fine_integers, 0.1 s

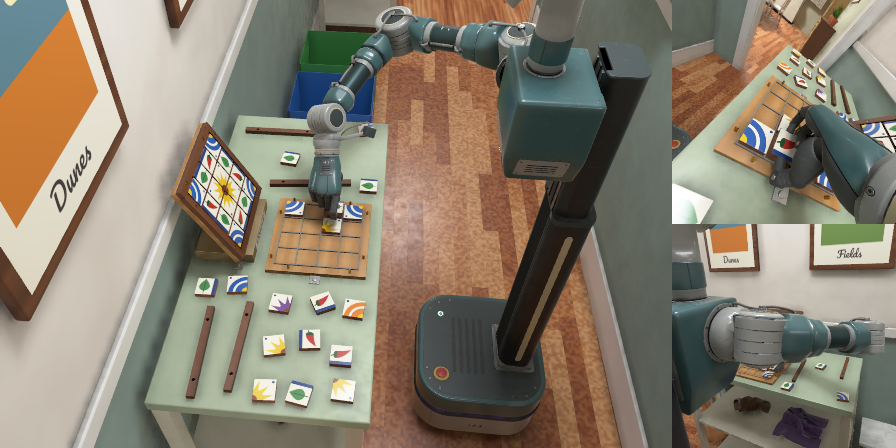R 459 45 26, -9 9 -99, -1 100 9, 25, tips 17 20 107, 17 74 107, 7 45 63, -10 42 56, -22 42 51. Base. Camera 349 1054 1105, 7 -66 -74, -99 -10 0
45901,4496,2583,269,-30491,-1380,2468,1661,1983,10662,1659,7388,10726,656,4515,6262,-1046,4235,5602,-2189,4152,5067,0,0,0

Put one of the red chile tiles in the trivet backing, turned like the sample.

46099,4681,1718,196,-30552,-2721,925,1731,2983,10424,1828,6462,10464,659,4436,6314,-1068,4257,5576,-2148,4151,5061,3,14,-1
